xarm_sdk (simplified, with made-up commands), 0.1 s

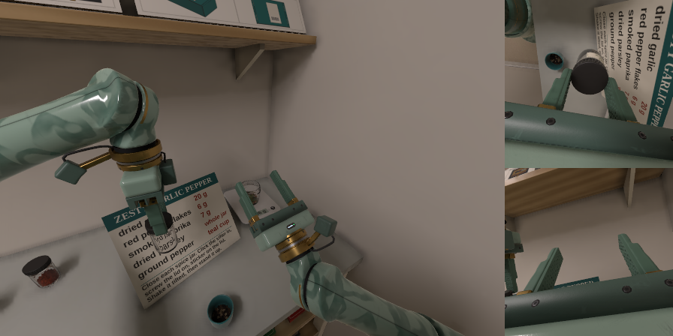R 492 -61 296, 77 37 52, 43 -90 0, 78. L 454 136 253, 0 -1 -100, 96 29 0, 46. Base. Camera 171 -10 507, 87 -10 -48, -12 -99 0
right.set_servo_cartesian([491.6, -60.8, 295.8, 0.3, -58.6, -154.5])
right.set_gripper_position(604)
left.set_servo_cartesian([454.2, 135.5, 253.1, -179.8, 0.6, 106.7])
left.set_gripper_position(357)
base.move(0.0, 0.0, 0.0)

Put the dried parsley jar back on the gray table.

right.set_servo_cartesian([490.8, -61.3, 296.2, 0.3, -58.5, -154.5])
left.set_servo_cartesian([453.5, 135.0, 253.8, -179.9, 0.6, 106.7])
left.set_gripper_position(282)
base.move(-0.8, 2.8, 0.6)
